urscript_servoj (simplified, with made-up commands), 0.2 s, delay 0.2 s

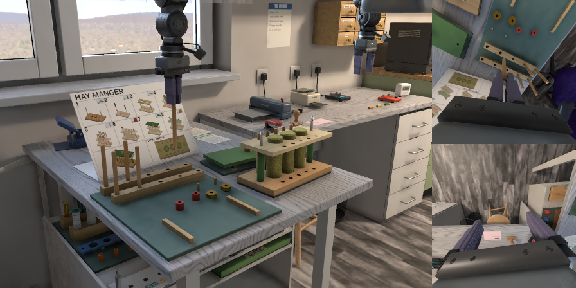R joints 64 73 -85 143 -84 -20 158, 254 -299 1042, 0 0 -100, 0 100 0, 94. L joints 83 80 -101 85 -72 0 104, 397 586 1026, 0 1 -100, -15 99 1, 11. Torso joints 575. Base. Camera -493 1309 1253, 67 -68 -30, -71 -71 0
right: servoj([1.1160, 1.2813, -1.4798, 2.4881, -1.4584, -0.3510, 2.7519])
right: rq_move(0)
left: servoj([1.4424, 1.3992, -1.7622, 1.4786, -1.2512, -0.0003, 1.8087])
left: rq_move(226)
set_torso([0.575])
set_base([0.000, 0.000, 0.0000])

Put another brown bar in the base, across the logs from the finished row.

left: servoj([1.4636, 1.6246, -1.6939, 1.8797, -1.3531, -0.0634, 1.9741])
left: rq_move(255)
set_base([0.000, 0.000, -0.0001])
